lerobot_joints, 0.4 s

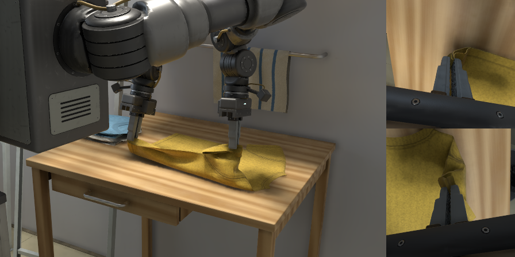R joints 104 21 -124 91 -71 20 60, 522 -241 105, -18 -10 -98, -98 -11 19, 3. L joints 100 2 -128 82 -57 33 80, 493 83 63, -32 0 -95, 95 0 -32, 5. Torso joints 687. Base. Camera -522 -806 524, 79 53 -31, 56 -83 3
{"right_j1.pos": 104.4, "right_j2.pos": 21.2, "right_j3.pos": -123.8, "right_j4.pos": 91.4, "right_j5.pos": -70.8, "right_j6.pos": 20.2, "right_j7.pos": 60.1, "right_grip.pos": 3, "left_j1.pos": 100.4, "left_j2.pos": 2.2, "left_j3.pos": -128.4, "left_j4.pos": 82.2, "left_j5.pos": -56.5, "left_j6.pos": 33.3, "left_j7.pos": 80.2, "left_grip.pos": 5, "t1.pos": 686.5, "forward.pos": 0.0, "left.pos": 0.0, "turn_left.pos": 0.0}

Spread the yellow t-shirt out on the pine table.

{"right_j1.pos": 101.0, "right_j2.pos": 13.9, "right_j3.pos": -129.2, "right_j4.pos": 75.7, "right_j5.pos": -70.7, "right_j6.pos": 26.9, "right_j7.pos": 43.5, "right_grip.pos": 0, "left_j1.pos": 96.8, "left_j2.pos": -1.6, "left_j3.pos": -130.5, "left_j4.pos": 70.1, "left_j5.pos": -61.2, "left_j6.pos": 43.0, "left_j7.pos": 71.4, "left_grip.pos": 6, "t1.pos": 688.8, "forward.pos": 0.0, "left.pos": 0.0, "turn_left.pos": 0.0}
